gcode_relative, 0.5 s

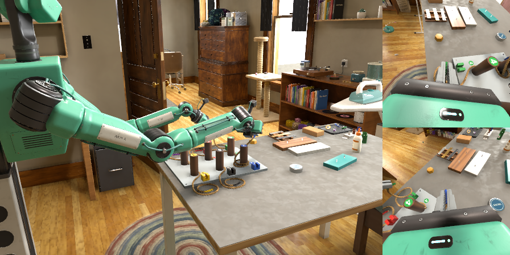R 909 -24 943, 66 50 -57, 63 -77 6, 6. L 843 211 897, 77 -25 -59, -31 -95 0, 6. Base. Camera 145 -1182 1420, 35 89 -31, 93 -37 -3

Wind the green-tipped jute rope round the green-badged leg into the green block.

T1 G91 G1 X-24.4 Y-109.1 Z-31.2 A0.8 B2.1 C-4.5 S0.4
T2 G91 G1 X-16.9 Y-16.7 Z108.1 A-0.2 B-1.5 C-9.9 S0.1
